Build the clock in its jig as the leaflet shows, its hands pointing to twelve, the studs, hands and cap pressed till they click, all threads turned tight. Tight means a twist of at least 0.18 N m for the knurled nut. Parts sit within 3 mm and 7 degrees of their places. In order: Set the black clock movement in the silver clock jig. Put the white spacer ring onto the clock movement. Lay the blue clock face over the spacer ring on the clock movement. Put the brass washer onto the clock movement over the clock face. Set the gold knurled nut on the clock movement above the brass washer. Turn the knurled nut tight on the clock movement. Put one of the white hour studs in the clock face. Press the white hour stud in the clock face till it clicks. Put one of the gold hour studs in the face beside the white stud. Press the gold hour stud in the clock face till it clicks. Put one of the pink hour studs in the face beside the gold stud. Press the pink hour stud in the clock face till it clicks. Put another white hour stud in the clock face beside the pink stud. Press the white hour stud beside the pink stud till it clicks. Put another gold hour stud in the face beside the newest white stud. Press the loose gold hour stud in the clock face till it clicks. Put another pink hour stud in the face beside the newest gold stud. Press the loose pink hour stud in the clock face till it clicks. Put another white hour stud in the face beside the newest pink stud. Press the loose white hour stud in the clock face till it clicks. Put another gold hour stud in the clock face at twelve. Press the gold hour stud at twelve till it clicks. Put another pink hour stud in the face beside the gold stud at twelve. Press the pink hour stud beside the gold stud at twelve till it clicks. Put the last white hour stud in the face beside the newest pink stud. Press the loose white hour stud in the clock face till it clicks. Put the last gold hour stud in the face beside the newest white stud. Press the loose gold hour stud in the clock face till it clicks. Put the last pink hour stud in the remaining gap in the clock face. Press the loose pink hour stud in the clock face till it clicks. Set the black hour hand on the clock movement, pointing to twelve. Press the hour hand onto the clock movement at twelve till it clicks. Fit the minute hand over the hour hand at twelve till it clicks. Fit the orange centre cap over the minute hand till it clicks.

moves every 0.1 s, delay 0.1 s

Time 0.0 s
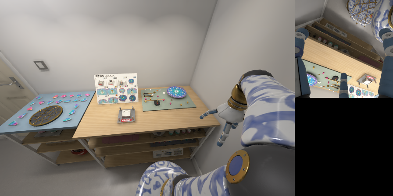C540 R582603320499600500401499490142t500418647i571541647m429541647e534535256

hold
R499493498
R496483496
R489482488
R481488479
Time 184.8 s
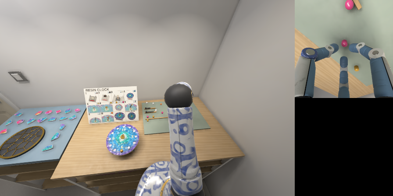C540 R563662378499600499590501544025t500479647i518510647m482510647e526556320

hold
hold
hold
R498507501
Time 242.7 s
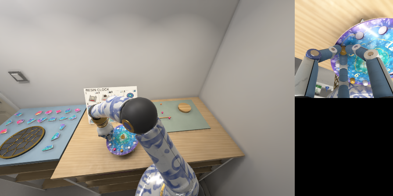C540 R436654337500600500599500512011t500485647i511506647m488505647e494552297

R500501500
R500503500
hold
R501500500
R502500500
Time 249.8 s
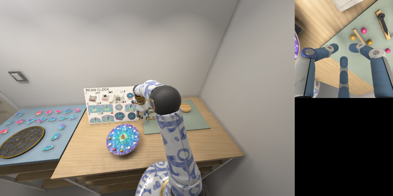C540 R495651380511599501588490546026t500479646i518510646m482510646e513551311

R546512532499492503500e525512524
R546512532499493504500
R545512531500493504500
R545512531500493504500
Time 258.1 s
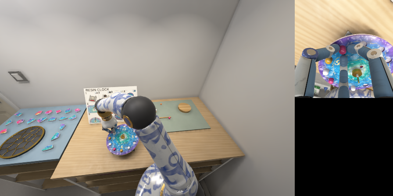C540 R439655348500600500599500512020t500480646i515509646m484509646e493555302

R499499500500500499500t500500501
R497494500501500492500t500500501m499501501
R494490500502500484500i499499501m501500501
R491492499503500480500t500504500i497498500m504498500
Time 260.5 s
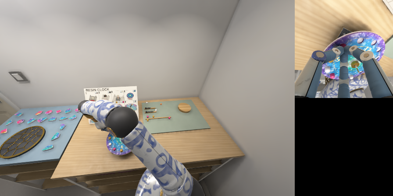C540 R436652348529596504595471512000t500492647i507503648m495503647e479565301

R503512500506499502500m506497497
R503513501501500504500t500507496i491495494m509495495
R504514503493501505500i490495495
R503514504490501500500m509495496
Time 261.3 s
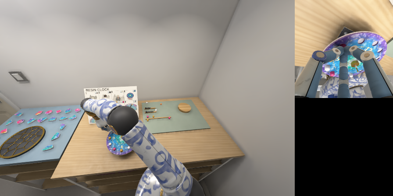C540 R436653349529596496595472513000t500493647i506503647m494503647e479567305

hold
R500506500504499500500
R499496499507499501500
R506485504506499501500t500502498i496498497m505497497
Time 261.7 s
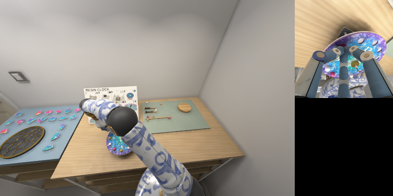C540 R436652348529596500595471512000t500493647i506504647m494504647e479567304

R515476510503498502500t500493499i505503498m495503498
R530482519502497502500t500487499i511507499m488507499
R542493526502496503500t500488500i511507500m488507500
R548499531501496503500
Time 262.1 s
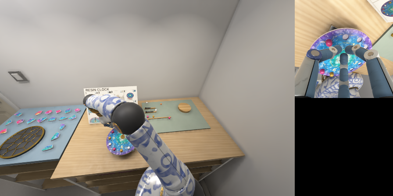C540 R445646354527596506595473514013t500484646i512507646m488507646e485560301

R549500531501496503500
R547500530502496504500
R548500530502496504500
R548500530502496503500
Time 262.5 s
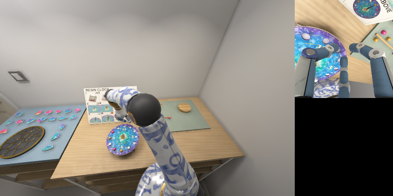C540 R465646367520597509596478519026t500479647i518511647m482511647e497553303

R548501531502496503500
R548500530502496503500
R548500530502496503500
R548500530503496503500
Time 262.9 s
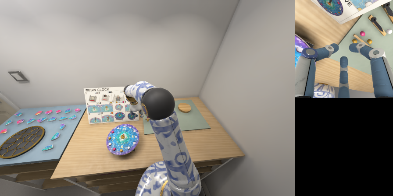C540 R486646381515598513595482524026t500479647i518511647m482511647e507550306

R547501530503496503500e525500512
R547501530503496503500
R546501533502496503500
R539503538503495503500
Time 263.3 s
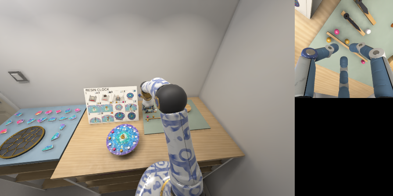C540 R506646394509598517594486530026t500479647i518511647m482511647e517550311

R531506544503494504500
R514509549504494504500
R495512551504495504500
R479513549504495504500
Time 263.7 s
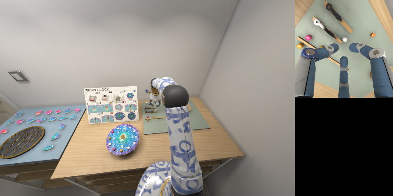C540 R515649413503598521592490537026t500479647i518511647m482511647e524558323

R470513546504496503500
R466513544504496503500
R465514542504496503500
R473519531503497502500
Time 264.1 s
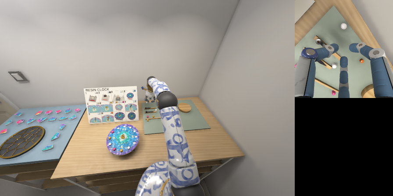C540 R504654433497597525590492542026t500479647i518511647m482511647e521576337

R482522518503498502500
R490514508502499501500
R496504502
hold
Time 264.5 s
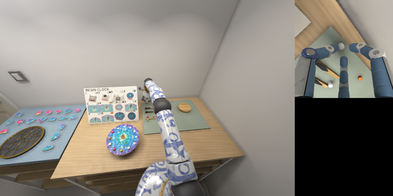C540 R497661440494596527589493544026t500479647i518511647m482511647e518592344

hold
hold
hold
R500507500
R501514500
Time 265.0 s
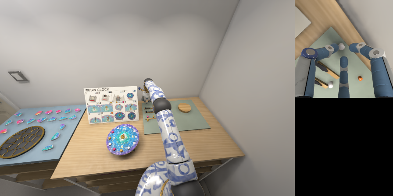C540 R497661440494596528589492544026t500479647i518511647m482511647e518591344

R501515500
R501511500
R500509500
R500508500
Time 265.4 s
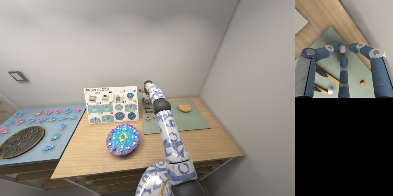C540 R497666440494596528589492544026t500479647i518511647m482511647e518593344

hold
R500501500
hold
Rt500505500i496497500m505497500
hold
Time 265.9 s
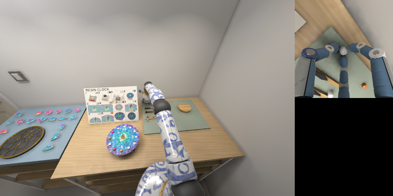C540 R497669440494596528589492544026t500479647i518511647m482511647e517594345

Rt500505500i495497500m505497500
Rt500505500i495497500m505497500
Rt500505500i495498500m505497500
Rt500503500i495497500m503498500
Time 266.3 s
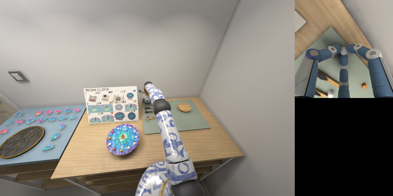C540 R497669440494596528589492544014t500485647i514507647m487508647e517594345

Rt500503498i496498497m505497497
Rt500507496i491495494m510494494
Rt500511494i486492491m515491491
Rt500511494m515491491
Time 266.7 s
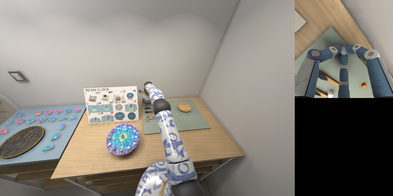C540 R497669440494596528589492544011t500487647i512507646m488507647e517594344

hold
hold
R502486496
R505473490
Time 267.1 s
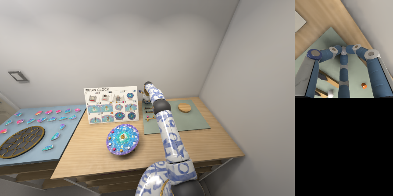C540 R497669440494596528589492544010t500487646i512506646m489507647e517594345

R512472475500499500500
R519479460500498500500
R522483451499497500500
R521484448499497500500
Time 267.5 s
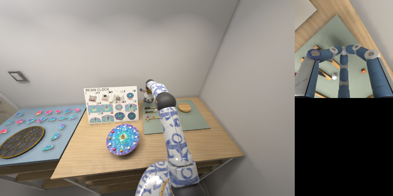C540 R502659430494596529589492545010t500487646i512506646m489507647e521575336

R511487447499497500500
R500488446499497500500
R484491450498497500500
R471493456498497500500
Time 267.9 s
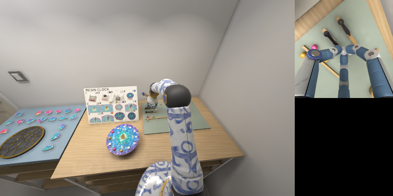C540 R507653408492595529587492549010t500487646i512506646m489507647e525555320

R460496461
R455497465499498500500e486490481
R453498467499497500500e486492484
R453498467499497500500e484494484
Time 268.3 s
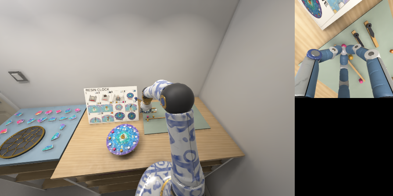C540 R492651391491596528585493552010t500487646i512506646m489507647e521548309

R454498467500498500500e484495485
R453498467500498500500e484496485
R454497467499497500500
R454498468499497500500
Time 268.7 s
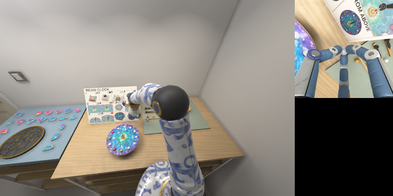C540 R472650376491596527583492555010t500487646i512506646m489507647e514546302

R454498468
R455499468500498501500
R462504472500497501500
R471509479
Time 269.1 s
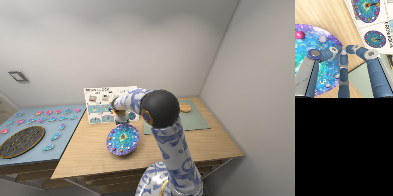C540 R453649363490596527581493558010t500487646i512506646m489507647e506546297

R484507489
R495502496500500500500
hold
hold
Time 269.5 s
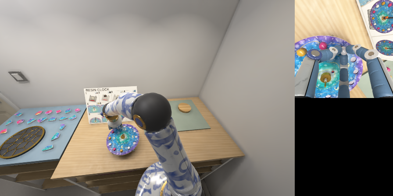C540 R445652357489596527580493559010t500487646i512506646m489507647e502547295

R501504500
R502507499
R502507499
R501505500t500510495m514490490
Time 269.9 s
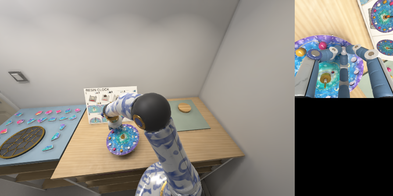C540 R445654356489596527580493559010t500487646i512506646m489507647e502547296

hold
hold
R501500498
R501500497
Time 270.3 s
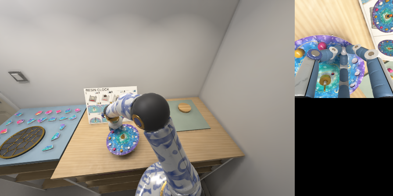C540 R446655356489596527580493559010t500487646i512506646m489506646e501548296

R500499497
hold
hold
R501500500
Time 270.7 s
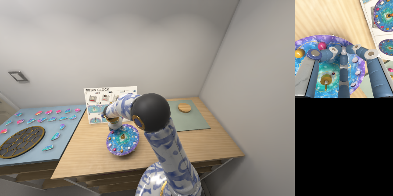C540 R446655356489596527580493559010t500487646i512506646m489506646e501547295

Rt500508497i490494495m510493494
Rt500503499i497498498m504498498
Rt500499500i500501500m499500500
Ri501501500m499501500
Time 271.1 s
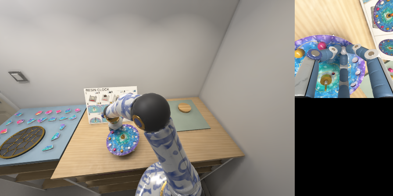C540 R446655356489596527580493559011t500486647i513506647m489507647e501547295

Rt500499500i501501500m498501500
Rt500498500i502501500m498501500
Rt500495500i504503500m494503500
Rt500495499m494503500
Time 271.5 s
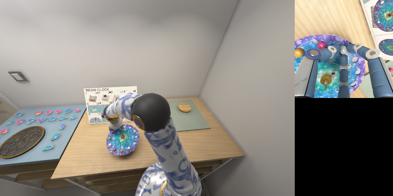C540 R446655356489596527580493559016t500484647i515507647m487508646e501547295

Rm494503501
Rt500499500m495503501
R500499501497500499500
R499496505485500495500m496502501
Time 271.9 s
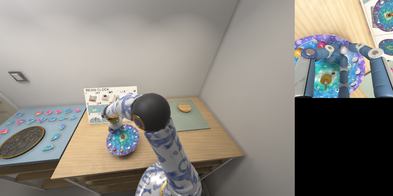C540 R446655356489596526580493559024t500479646i518510647m483510646e501547296

R499492508471500492500t500502500i497499500m500499501
R497493510463500491500t500505500i495498500m504498500
R497496509463499492500t500505500i495497500m505497500
R499499506475499495500t500505500i495497500m506497500
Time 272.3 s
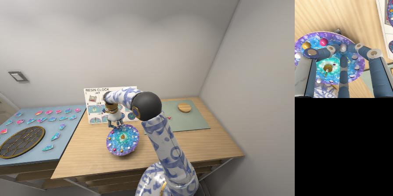C540 R445652357501599486580508559020t500483647i515509647m482510647e498557310

Rt500505500i495497500m505497500
Rt500505500i495497500m505497500
R500500499t500505500i495497499m506497499
Rt500505500i495497499m506497499
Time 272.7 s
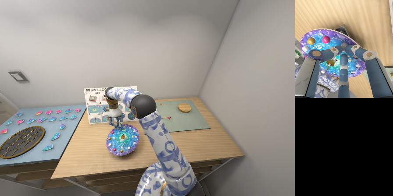C540 R445652358503596471580515558006t500490647i509505647m489506647e495567320

Rt500505500i495497500m505497500
Rt500505500m504497500
Rt500503499i498499499
R500502500t500506497i493496496m506496496
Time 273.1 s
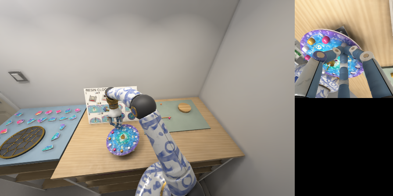C540 R445652358503596471580515558000t500492648i507504648m492504648e495567320

R500503499t500506497m507496496
R500504499
R500504498t500508496i490494494m509495495
R501507498
